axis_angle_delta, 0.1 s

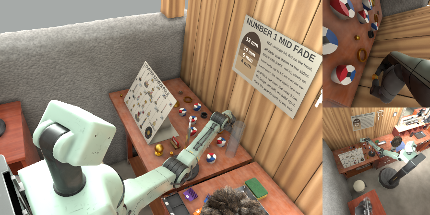R 943 215 836, 60 -35 -72, 51 86 0, 5, tips 22 38 129, 24 70 131, 8 54 78, -13 51 69. Base. Camera -22 -377 1836, 47 61 -64, 81 -58 5

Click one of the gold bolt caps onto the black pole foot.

position: 0.0 0.0 1.9; gripper: 0.0; thumb: 0.1 0.3 -0.1; index: 0.0 -0.4 -0.1; middle: 0.0 0.0 0.0; ring: 0.0 0.0 0.0
base: 0.0 0.0 0.0
